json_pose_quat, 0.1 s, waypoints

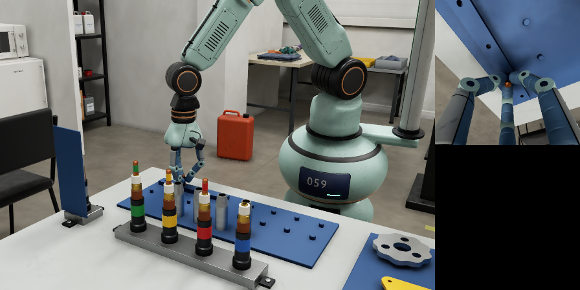R 342 -315 41, 0 0 -100, 37 -93 0, 6, tips 0 -10 146, 10 6 146, -10 5 147. Base. Camera 1252 136 469, -88 -35 -32, -37 93 2
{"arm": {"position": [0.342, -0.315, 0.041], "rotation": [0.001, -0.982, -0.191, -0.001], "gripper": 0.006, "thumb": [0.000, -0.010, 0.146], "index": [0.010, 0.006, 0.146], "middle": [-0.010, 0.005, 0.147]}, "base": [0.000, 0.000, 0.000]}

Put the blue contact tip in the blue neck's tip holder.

{"arm": {"position": [0.342, -0.314, 0.047], "rotation": [-0.002, -0.982, -0.191, 0.000], "gripper": 0.000, "thumb": [0.000, 0.000, 0.141], "index": [-0.002, -0.001, 0.139], "middle": [0.004, -0.002, 0.138]}}
